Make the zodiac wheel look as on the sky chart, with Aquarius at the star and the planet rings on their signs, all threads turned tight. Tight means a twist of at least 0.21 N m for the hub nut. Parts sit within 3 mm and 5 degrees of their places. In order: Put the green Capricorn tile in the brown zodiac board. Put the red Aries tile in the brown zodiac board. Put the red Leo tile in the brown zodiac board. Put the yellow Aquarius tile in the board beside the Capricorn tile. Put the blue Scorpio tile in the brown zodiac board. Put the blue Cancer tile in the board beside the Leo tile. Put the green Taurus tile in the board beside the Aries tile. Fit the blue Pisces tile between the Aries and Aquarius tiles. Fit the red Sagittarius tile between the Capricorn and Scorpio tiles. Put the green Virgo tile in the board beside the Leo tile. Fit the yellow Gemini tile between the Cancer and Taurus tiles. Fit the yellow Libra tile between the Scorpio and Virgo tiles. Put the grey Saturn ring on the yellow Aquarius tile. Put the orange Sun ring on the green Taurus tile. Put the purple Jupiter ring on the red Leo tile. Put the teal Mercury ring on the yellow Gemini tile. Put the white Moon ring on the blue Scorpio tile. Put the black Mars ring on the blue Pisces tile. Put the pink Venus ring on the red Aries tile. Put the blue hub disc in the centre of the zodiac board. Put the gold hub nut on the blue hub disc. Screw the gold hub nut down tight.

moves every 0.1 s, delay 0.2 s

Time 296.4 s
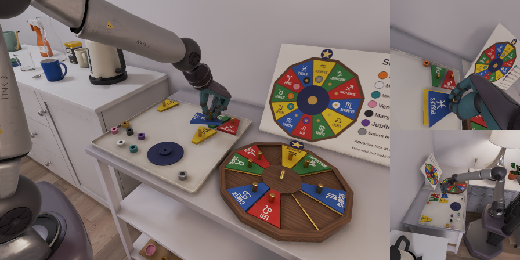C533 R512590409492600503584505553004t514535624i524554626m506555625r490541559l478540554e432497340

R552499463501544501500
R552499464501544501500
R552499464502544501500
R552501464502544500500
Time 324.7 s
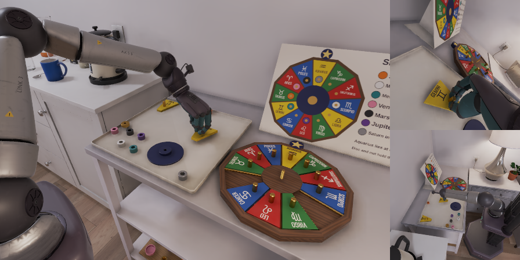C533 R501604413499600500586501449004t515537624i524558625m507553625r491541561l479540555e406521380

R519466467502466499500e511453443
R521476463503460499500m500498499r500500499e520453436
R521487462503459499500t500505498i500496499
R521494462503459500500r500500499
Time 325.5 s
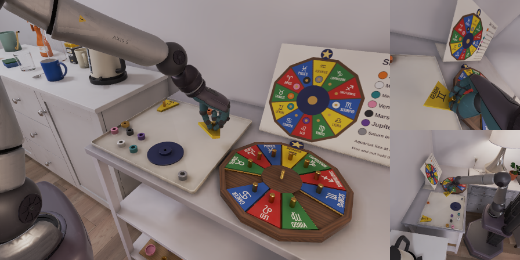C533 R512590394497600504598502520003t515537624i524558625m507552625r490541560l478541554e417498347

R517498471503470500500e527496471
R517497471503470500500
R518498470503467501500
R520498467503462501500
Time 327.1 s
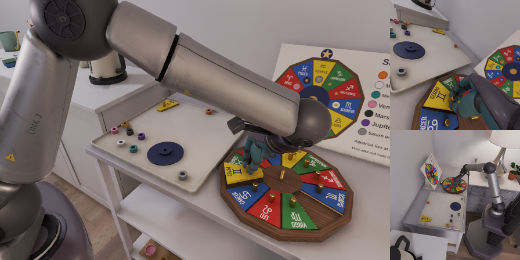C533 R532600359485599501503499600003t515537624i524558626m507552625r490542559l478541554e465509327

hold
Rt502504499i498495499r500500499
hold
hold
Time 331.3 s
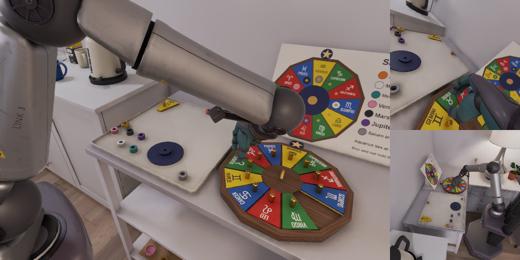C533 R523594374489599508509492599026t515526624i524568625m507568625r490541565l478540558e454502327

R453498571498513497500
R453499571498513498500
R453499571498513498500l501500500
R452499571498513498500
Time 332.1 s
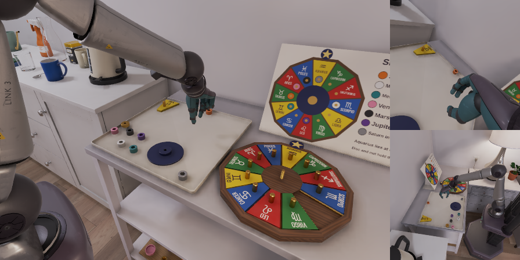C533 R494594420496600505537497593026t515526624i524568625m507568625r490540566l479539559e435497338

R453498572498513498500
R453498572498513498500
R453499572498513498500
R454500571498512498500
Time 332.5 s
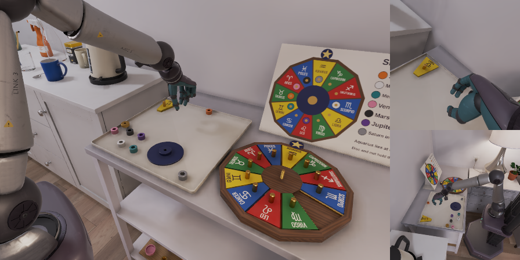C533 R482594440498600503548499588026t515526624i524568625m507568625r490540566l479539559e427500349

R458503563498511499500
R465506551499509499500
R476510535499507499500
R485511520
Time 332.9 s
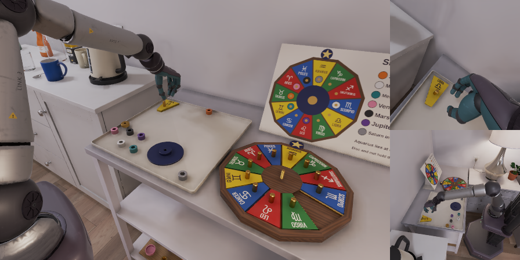C533 R467595464499600500560501580026t515526624i524568625m507568625r490540566l479539559e411511369

R493509509
hold
hold
hold
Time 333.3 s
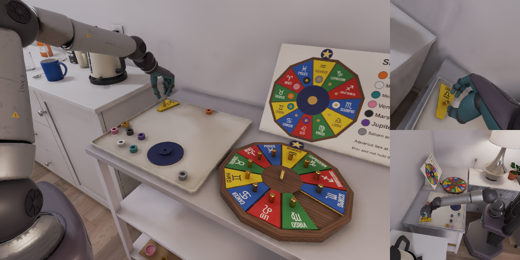C533 R463598469500600499563501578026t515526624i524568625m507568625r490540566l479539559e407515374

hold
R500499499
hold
hold
R501498499
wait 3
R501507498501501500500t500505500i499496500m500495500e497504503
R501516497e497506506
R501523497m500495500e498508508
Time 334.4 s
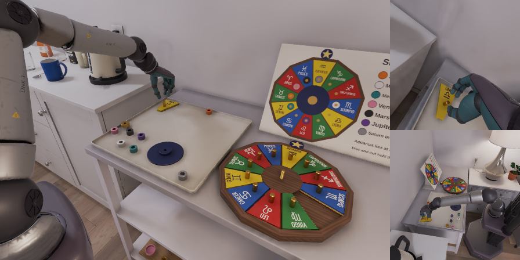C533 R463598470500600499563501578026t515526624i524568625m507567625r490540566l479539559e407515374

R501523498t500504500i500496500m500495500e500508508
R500519499t500504500m500495500e501507507
R500514499t500504500i500496500m500495500e501505505
Rt500504500i500496500m500495500e500503503
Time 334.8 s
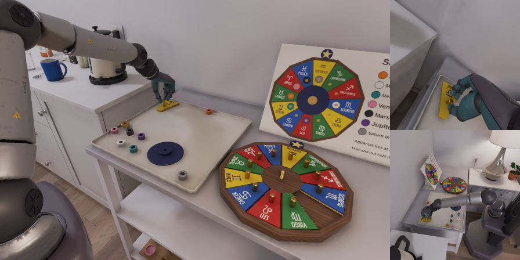C533 R464605469500600500563500577014t515532624i523562625m507560625r490540566l479539559e407518376

Rt500504500i500496500m500495500
Rt500499500i500496500m500499500
Ri500496500m500501500
Rt500504499i500500499m500498499
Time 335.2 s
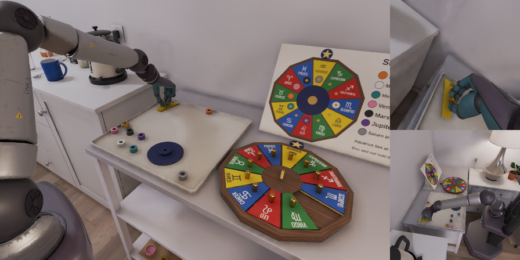C533 R464607469500600500563500577006t515536625i524558625m507556626r490540566l479539559e407518377

Rt501507498i500500499m500496498r500500498l500500498
Rt501506499m500496499r500500497
Ri499498500l500500497
R500495498m499498499r500500497
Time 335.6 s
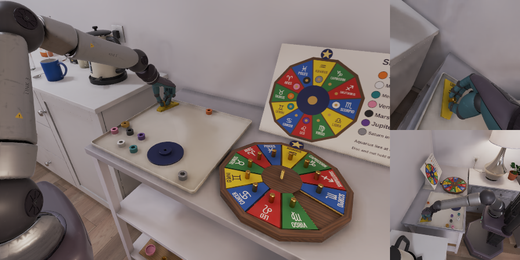C533 R464608469500600500563500577005t515536624i524558625m507555625r490540565l479539558e407518377

R500489498t500504499l500501498
R503478496500501500500r500501498
R506464491501503500500
R516457479501509500500
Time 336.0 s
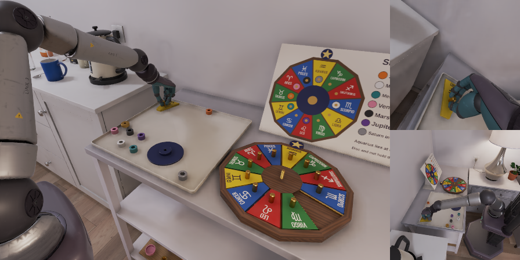C533 R464607469500600500563500577004t515537624i523558625m506554625r490540562l479539556e407518377

R528456462501517499500
R540465447501524499500
R548477437502529499500e483490483
R552488431501531498500t499504498i499496498m500499500l500500499
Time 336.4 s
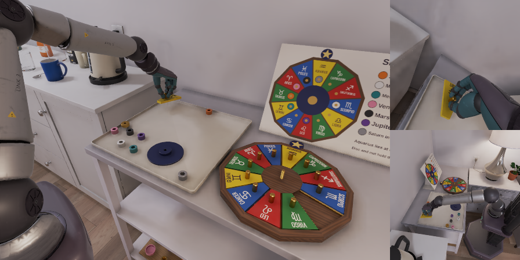C533 R468595464500600501569499572004t515537624i523558626m506554625r490541561l479540555e406513371

R553495429501532498500r499501499
R554497429501533498500t499505499
R554498428501533498500r500500499
R554499428501533497500r500500499
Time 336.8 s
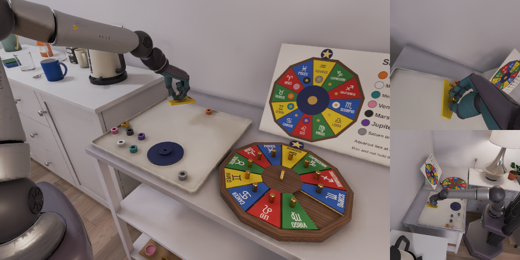C533 R483590444502600502589497546004t514537624i523558625m506554625r490541561l478540555e401510367

R554499428500533497500
R554499429500533497500
R554499429499533497500
R554499429499533497500
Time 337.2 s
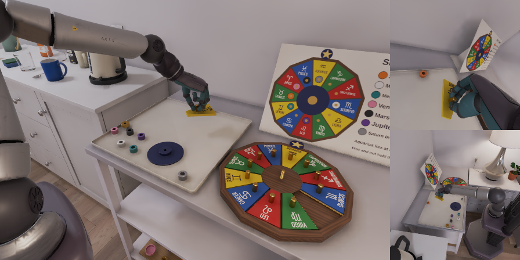C533 R500589421505600502599495511004t514537624i523558625m506554625r490542560l478540554e400512368

R554499429499533497500
R554499429499532497500
R554499429499532498500e539524526
R553499429499532498500
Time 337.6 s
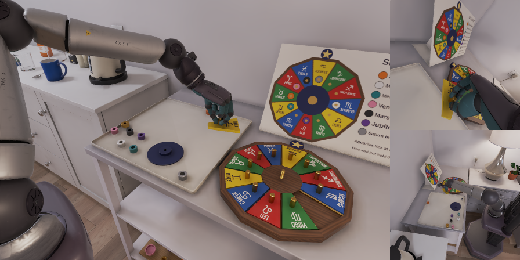C533 R520589396508600499595492471004t514537624i523558625m506554625r490542559l478540554e408518377

R553499430499533498500
R554499430499533498500
R554500429499533498500
R554502429498532497500
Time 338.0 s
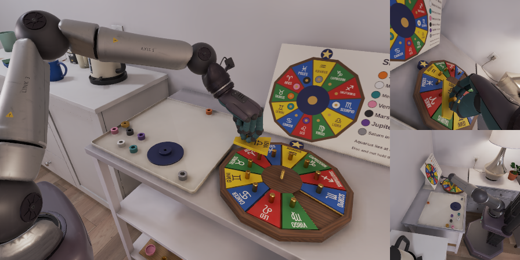C533 R537589373509599494579489439004t514537624i523558625m506554625r490542559l478540554e424526384

R553505429498532498500
R548512437498529498500
R538522449499523499500
R526528465499515499500
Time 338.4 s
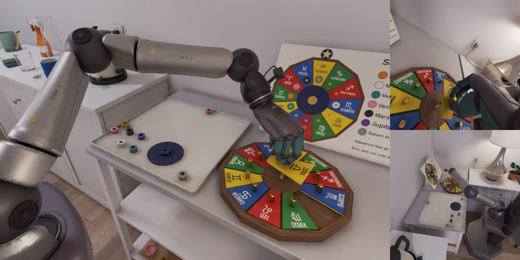C533 R552590354509599490556487418004t514537624i523558625m506554625r490542559l478540554e442534384

R514527480499508499500
R506519491
hold
hold
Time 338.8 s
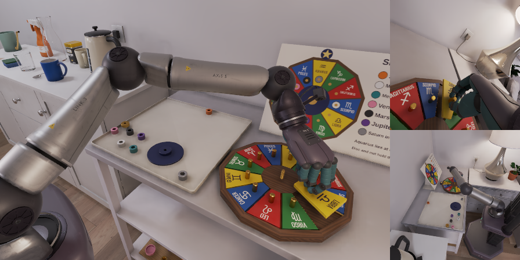C533 R562597340507599487537485408004t514537624i523558625m506554625r490542559l478540554e458543381

R499501499
hold
hold
hold
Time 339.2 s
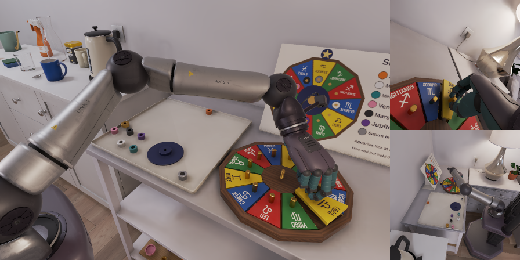C533 R563600339507599486536485408004t514537624i523558625m506554625r490542559l478540554e459544382

hold
hold
R499500500
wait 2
R499501501499505500500
R499502502498508500500
R499503501498508500500
R500505500
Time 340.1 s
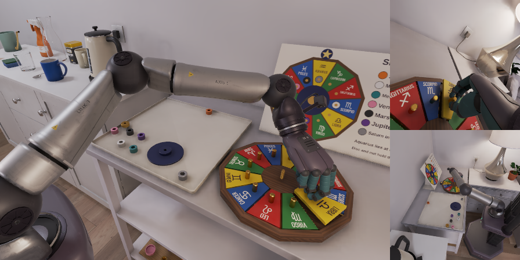C533 R563601340507599485533484407004t514537624i523558625m506554625r490542559l478540554e459546382

R500506499
R500506500
R499505501
R498504502502500501500
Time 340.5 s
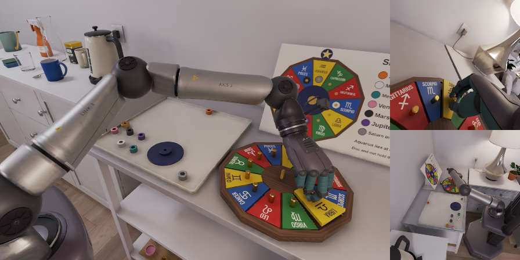C533 R563603340506599484529483406004t514537624i523558625m506554625r490542559l478540554e461548382

R499504501504500502500
R500504499506500503500i500498500
R500503498507500503500m500497499
R500502498507500503500i499496499
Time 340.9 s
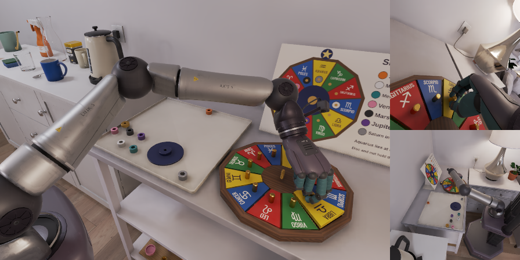C533 R562604340505599486529485405003t514539624i523559625m506555625r490542559l478540554e461548382

R500501498t500504499i499494499
R500501499l501501499
hold
hold
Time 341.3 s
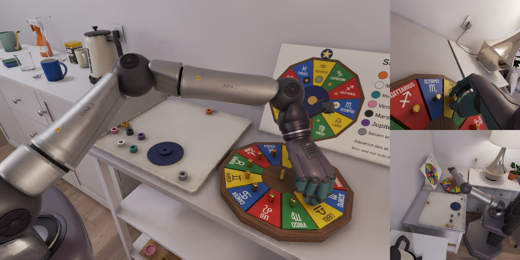C533 R563604340502600493529492405003t514539624i524559626m506554626r490542559l478540554e463545379

R500501500t501503499i499497499
Rt500501500i500499500m500499500
R500500500t500499500i500501500m500501500
R500497500t500497500i500503500m500503500
R500492499t500495500i500505500m500505500e500500500
R499486499t501484500i499515499m500518499r500499503l500499502e499498500
R496481500500499500500t501482500i499517498m500521498r500499505l500499504
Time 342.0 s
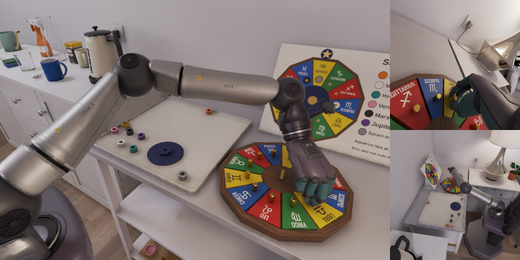C533 R563605340502600493529493405005t514538624i524561626m506555626r490542559l479541553e463545379

R491478502500497500500i500510499m500518499l500499504
R478478506501493500500m500506501r500499503l500499504
R464480511501488501500m501500501r500500502
R448484517501483501500i500499500r500500502
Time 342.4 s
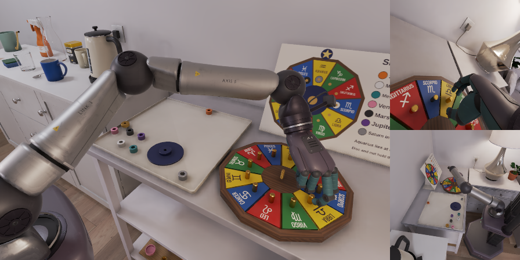C533 R561599341502600493531493405042t515520624i524577625m506578624r490541564l478540557e459542380

R437489520501479501500m500498500
R430494522502477501500
R427498523502477501500
R426500523502476502500e417465486
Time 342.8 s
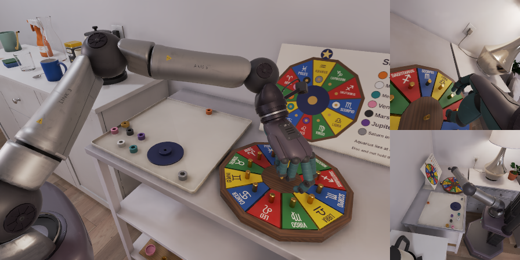C533 R548594345502600495545494411043t515518624i524576625m507576625r490540566l478539559e444532383

R426501523501476502500
R427500522501476502500
R427501523501476502500
R428502523501477503500
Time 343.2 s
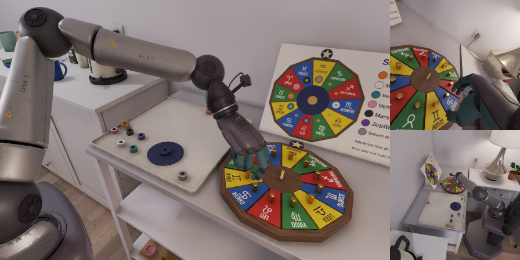C533 R522593354503600497570496428042t515518624i524576625m506575625r490540566l478539559e411518377

R429506522501477503500
R439511519501480502500
R451515515501483502500
R468517509
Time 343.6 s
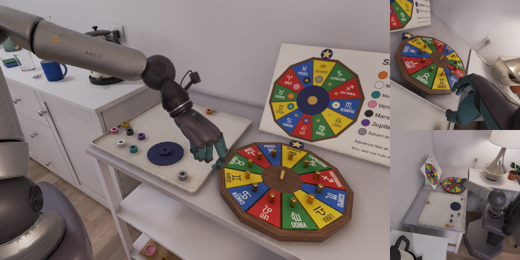C533 R499594362501600499586499448042t515518624i524576625m506575625r490540566l478539559e389512364

R482516505500494501500
R492512502
hold
hold
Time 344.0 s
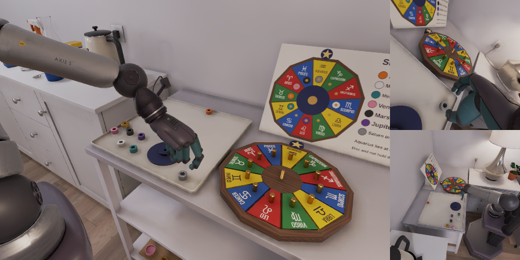C533 R489599366500600500591500459042t515518624i524576625m506575625r490540566l478539559e383511360

hold
hold
R500508498501500501500t500505500i500495500m500495500
R500516497
R500522497501501500500i500495500m500495500
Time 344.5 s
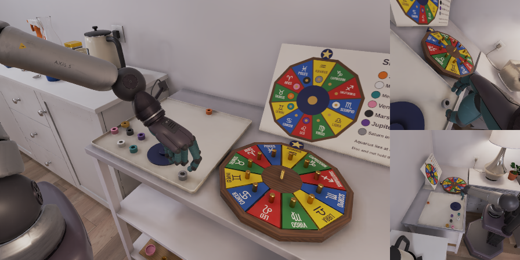C533 R488601366500600499592500460042t515518624i524575625m506575625r490540566l478539559e383512360

R501522498t500504500i500495500m500495500
R500519498i500496500m500495500
R500514498t500504500i500495500m500495500
R500508499t500504500i500495500m500495500
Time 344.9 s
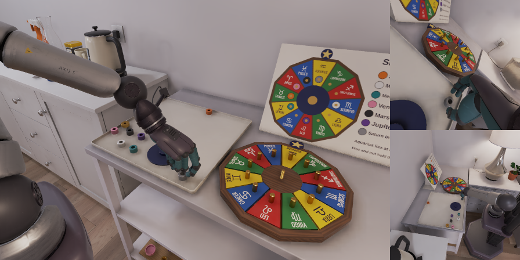C533 R488606366500600500591500459031t515523624i524569625m506569625r490540566l478539559e385512363

Rt500504500i500495500m500495500
Rt500504500i500495500m500495500
Rt500502500i500499500m500499500
Rt501506498i499498499m500498498r500500498l501500498
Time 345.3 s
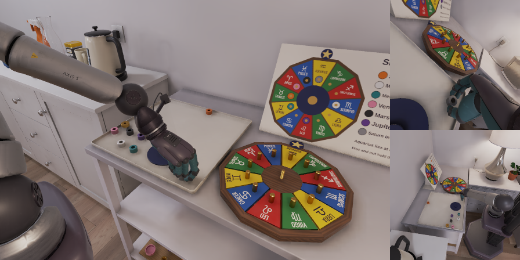C533 R488610365500600500591500459022t515527624i524564625m506563626r490540566l478539559e386513365

Rr500500497
Rt501508498i499496499m500496499l501500497
Rt500507499r500500497
Rr500500497l500500498
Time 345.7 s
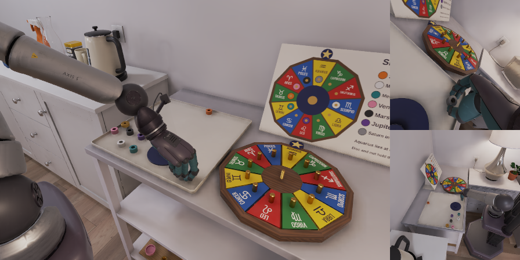C533 R488610366500600500591500459020t515528624i524563625m506563625r490540564l479539558e386513365

Rl500501498
R501500499
Rr500501498l500501499
hold
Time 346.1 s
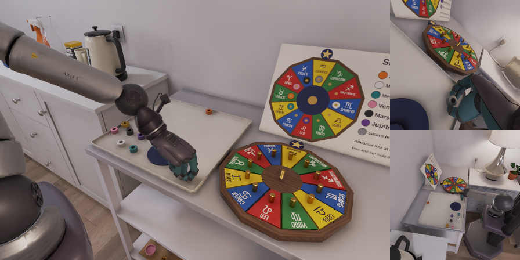C533 R488610366500600500591500459020t515528624i524563625m506562626r490540561l479540555e386513365

hold
R500494499
R502486499
R507474500500501500500
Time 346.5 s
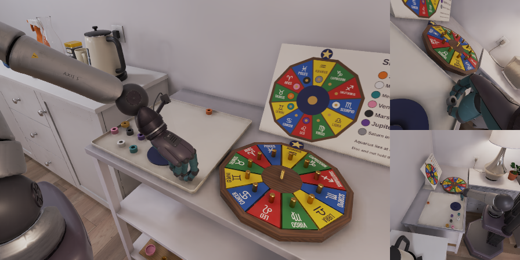C533 R488610366500600500591500459020t515528624i524563625m506562626r490541559l479540554e386513365

R517464501500503500500
R535461504500507500500
R554464507500510500500
R569474509500513500500
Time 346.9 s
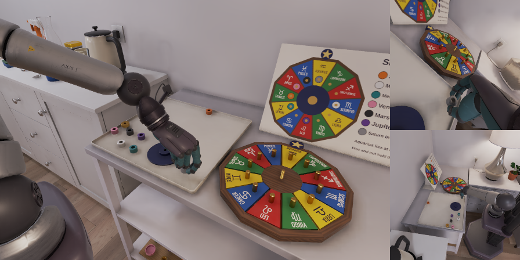C533 R493600366500600500590500456020t515528624i524563625m506562626r490541559l479540554e387512363

R577483511500515500500
R580491511500516500500
R581496511501516500500
R581499511501515500500
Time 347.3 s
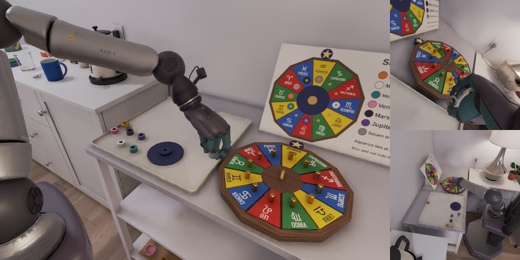C533 R513593369500600500583500445020t515528624i524563625m506562626r490541559l479540554e401514371

R581500511501515500500
R581502511501516500500
R579503511500516500500
R571506509500514499500
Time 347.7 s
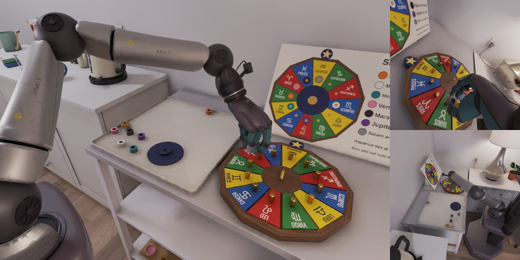C533 R539593373499600500573501431020t515528624i524563625m506562626r490541559l479540554e426524382

R558509508500511499500
R540511505501507499500
R524512503
R511509501501502500500
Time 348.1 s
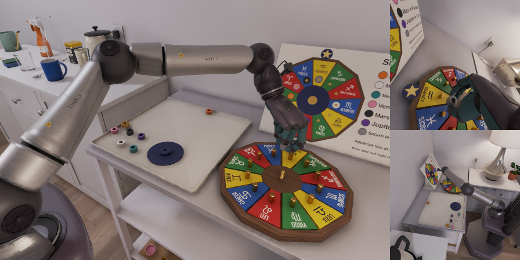C533 R562595376499600500560500420020t515528624i524563625m506562626r490541559l479540554e456541382

R504505500
hold
hold
hold
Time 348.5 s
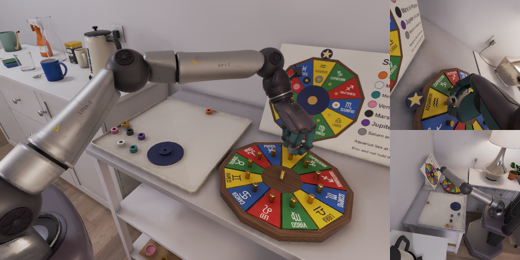C533 R565598377499600500559501419020t515528624i524563625m506562626r490541559l479540554e459543381

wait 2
R500501498499500499500
R500503498
R499505499
R499506499
R499507499
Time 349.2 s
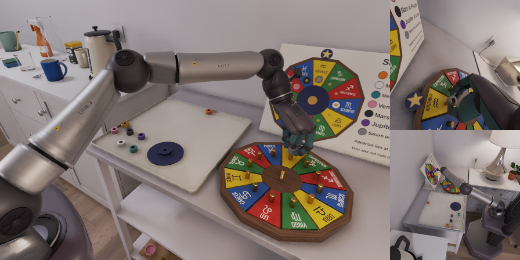C533 R565599377500600499559500419020t515528624i524563625m506562626r490541559l479540554e459544381

R500507499
R500508499
R500507499
R499507499t502507498m500496498r500501499l500500499
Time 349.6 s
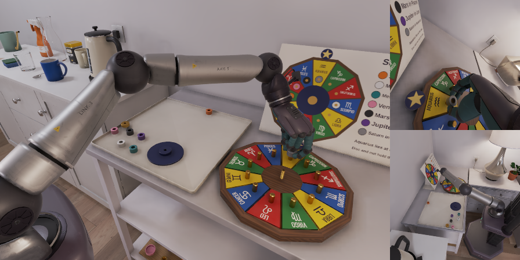C533 R565601377500600499559499419020t515528624i524563625m506562626r490541559l479540554e459544382

R499507499
R500507499
R500506499
R500504499
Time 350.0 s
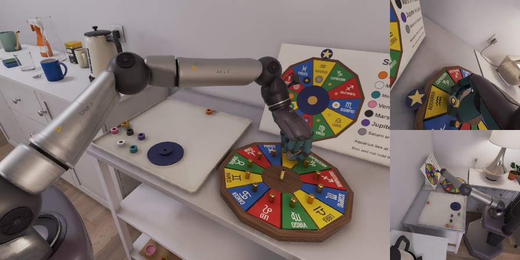C533 R565603377500600499559499419020t516528624i524563625m506562625r490542559l478540553e459545382

hold
hold
hold
Rt500505499i500498499m500498499
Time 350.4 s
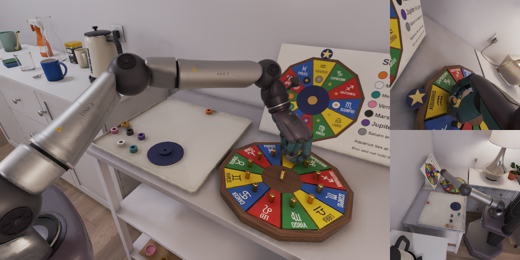C533 R565605377500600499559499419020t516527624i524563625m506562625r490542559l478540553e459546382

R500500499t500501500i500499500m500499500
R500498499t500498500i500502500m500501500
R500496499t500496500i500504500m500504500
R499491499t500494500i500508500m500509500r500500501l500500501
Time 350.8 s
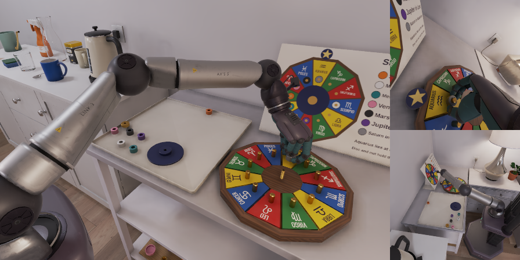C533 R565605377500600499559499419021t516526624i524563626m506562626r490542559l478540553e459546382

R499485500t500491500i500511500m500513500r500500502l501499502
R497480502t500495500m500509500r500501503l501498503e499496499
R494478507500499500500r499501503l501498503e496495500
R486478519500497500500r500500502e488493504
